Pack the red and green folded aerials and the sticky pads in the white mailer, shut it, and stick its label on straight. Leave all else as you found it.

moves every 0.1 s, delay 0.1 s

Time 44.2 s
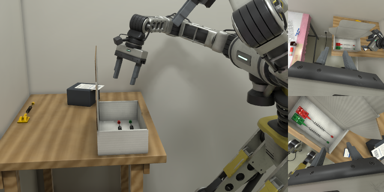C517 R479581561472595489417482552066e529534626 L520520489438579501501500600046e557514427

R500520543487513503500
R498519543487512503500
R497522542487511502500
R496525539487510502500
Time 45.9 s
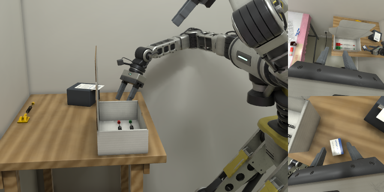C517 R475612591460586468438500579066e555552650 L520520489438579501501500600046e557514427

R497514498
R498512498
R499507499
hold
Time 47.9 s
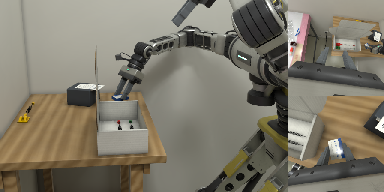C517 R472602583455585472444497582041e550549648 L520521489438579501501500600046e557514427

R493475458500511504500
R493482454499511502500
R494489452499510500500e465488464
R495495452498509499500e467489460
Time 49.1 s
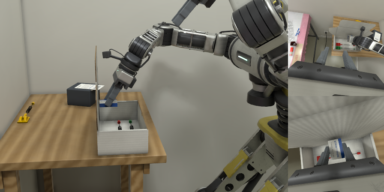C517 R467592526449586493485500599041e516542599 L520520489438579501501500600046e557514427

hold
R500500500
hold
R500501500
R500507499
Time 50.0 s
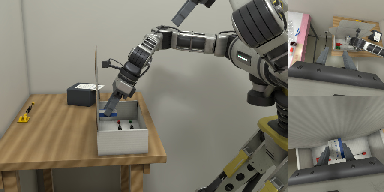C517 R467600524449586493487500599041e515545596 L520520489438579501501500600046e557514427

R500531500
R500525500
R500518500
R500514500
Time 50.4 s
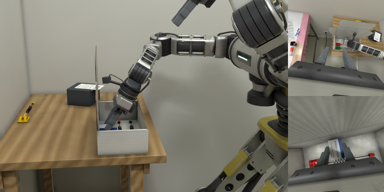C517 R467613524449586493487500599041e515551595 L520520489438579501501500600046e557514427

R500511500
R501506500
R500502500
R500500500
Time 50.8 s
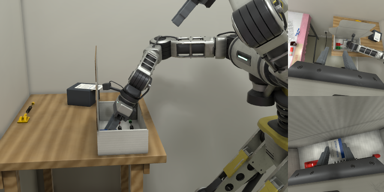C517 R467618524449586493487500599041e515554595 L520520489438579501501500600046e557514427

hold
R500500500500501500513
hold
hold
hold
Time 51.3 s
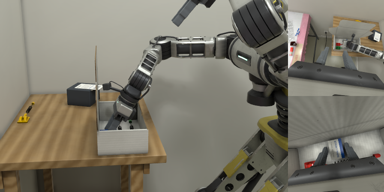C517 R467618524449586494487500599054e515554595 L520520489438579501501500600046e557514427

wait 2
R501490500 L494507498499503500500e504503494
R502478501500499500500 L487516496498507500500e508507488
R505465502500498500500 L480525492497511499500e511512483
R510457504500497500500 L474532490496514499500e507520481
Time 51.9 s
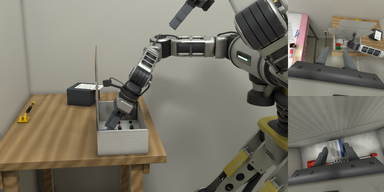C517 R467614524449586493487500599054e515552596 L517524488439579503506502600046e559515424

R517454507501495500500 L471536489495516500500e502527482
R523455510502493500500 L470538489495518500500e501530484
R529459513502491500500 L469537488496518500500e499534487
R534463514501490499491 L469535487496517500500
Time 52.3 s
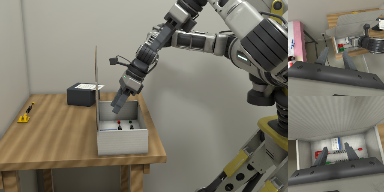C517 R474594527449586491480499598054e517541603 L505539484441580511530508595046e561526417

R538468516501489499500 L471534487496517500500
R541472517502488500500 L472533487497518499500
R542475518502486501500e518485529 L473530486497518499500
R542477520503485500500 L475528486498518499500
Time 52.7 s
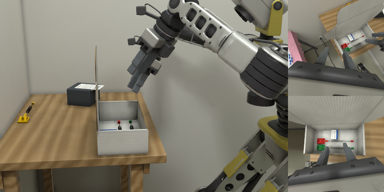C517 R491579534451586484464497593045e522534615 L492554478447582522554512583046e561538413

R538477523503484500500 L477524486498518498500
R532476526504483499500 L479520486499518497500
R519477529504482498500 L481516488499518497500
R504478529505482498500 L483514488499518497500
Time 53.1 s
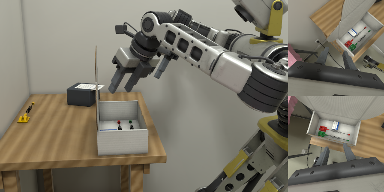C517 R507569544455586477443492581045e532530628 L481565472457584534575512565046e559545413

R487481529505483497500 L484511489499518496500
R474483529506483496500 L485509489500518496500
R464487528506485495500 L486507490500517496500
R458489525505486496500 L487506490501517496500
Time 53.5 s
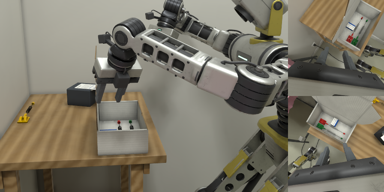C517 R503560557466590473423490563045e540533638 L474570467473586543590507543046e552547418

R455492523505486496500 L487507493502517497500
R455494523505486496500e488497487 L489509497502515497500
R455497523504485496500e486496484 L491511504501511498500
R455498522503484496500 L494510508500506499500
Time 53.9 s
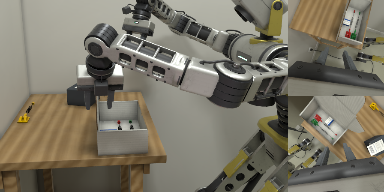C517 R484556567478594473411492544045e536533634 L469574464490586550598501519046e543547428

R457502521503482497500 L497507506500503500500
R461506519502482497500
R467511516501482498500
R471515513500482499500
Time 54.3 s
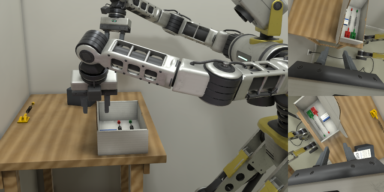C517 R466557577492596472402497520045e528533624 L467577466493586551599500513046e541547432

R474517509499482499500
R478519504499483499500
R485519497499488500500
R492516492500493500500
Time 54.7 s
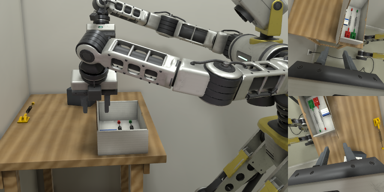C517 R455564581502595469400500493045e521534611 L467577466493586551599500513046e541547431

R497509494
R499503498
hold
hold
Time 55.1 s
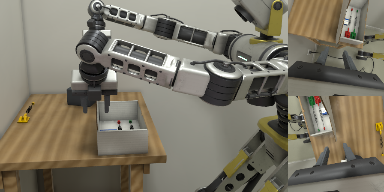C517 R453568579504595470401500487045e519536606 L467577466493586551599500513046e541547431

R501506493500500500495 L499506507500500500495
R501511487 L498511515
R501514485 L498513517
R502513485 L498513516
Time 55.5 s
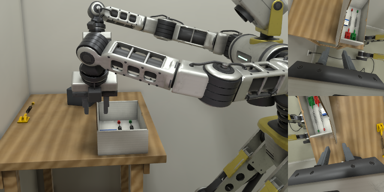C517 R453571576504595470401500487040e519537607 L467579470493586551599500513041e540549432

R502511486 L498512515
R502509488 L498511513
R501506492 L499507507
L500502502
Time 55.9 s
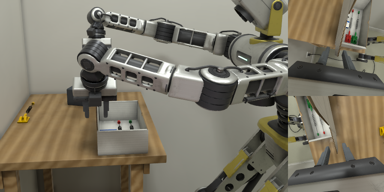C517 R454576570504595470401500487040e518540607 L466584476493586551599500513041e539551434

hold
R500500500500500500460 L500499500500500500460
R500500500
hold
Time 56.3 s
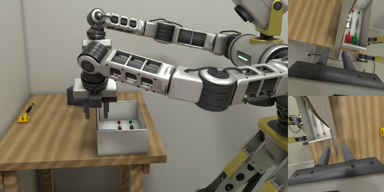C517 R454576569504595470401500487026e518540607 L466585477493586551599500513026e539552434

hold
hold
hold
R502500500500503500504 L502500500500496500504
R503500500500507500500 L503500501500492500500
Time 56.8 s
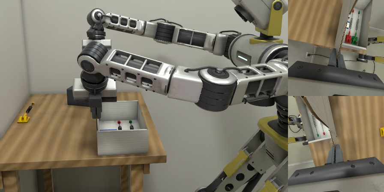C517 R454576569504595470401500487002e518540607 L466585477493586551599500513002e539552434

R505500500500512500500 L505500501500488500500
R506500500500515500500 L507500502500485500500
R507500500500517500500 L508500502500483500500
R508500499500518500500 L508500503500482499500
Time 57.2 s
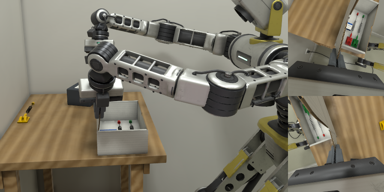C517 R455576569499595469400500503003e521541614 L468585477484586549595501530003e543553428

R507500499500519499500 L508500504501482499500
R507500498500519499500 L508500505501482500500
R507500498500519500500 L507500505500481500500
R507500497500518500500 L506500505500481500500
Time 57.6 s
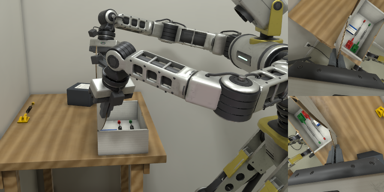C517 R459576569490595471405500530003e524541620 L472585479472586543584500554003e549553421

R506500496500518500500e506495508 L506500506500482500500e505493495
R506500496500518500500 L506500506500482499500
R506499496500519499500 L505500507500482499500
R506500495500519499500 L504500507500482500500
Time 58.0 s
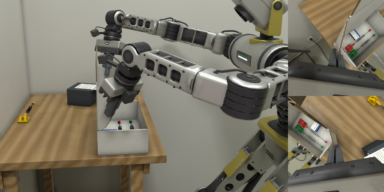C517 R462576567482595474417499555003e527540624 L474585481461586534566500575003e552551419

R506500495500518500500 L504500507500482500500
R505500495500518500500 L504500508500482500500
R504500494500518500500 L503500508500481500500
R504500493500518500500 L503500508500481500500
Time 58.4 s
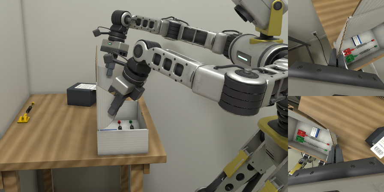C517 R464576565476595480435500576003e528539625 L476585484453585522542500591003e550549420

R504500493500518500500 L502500508500482499500
R504500493500518499500 L502500508500482499500
R503500493500518500500 L502500508500482500500
R503500494500518500500 L501500509500482500500
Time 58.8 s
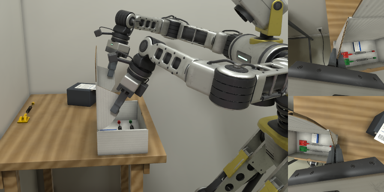C517 R466576562472595487459500591003e527537623 L477585488449586508515500599003e546547425

R502500494500518500500 L500500509500482500500
R503501494499517502500 L500501508500483502500e489494516
R507504496498512508500 L504505505499489508500
R512507500498506514500 L508508503498495514500
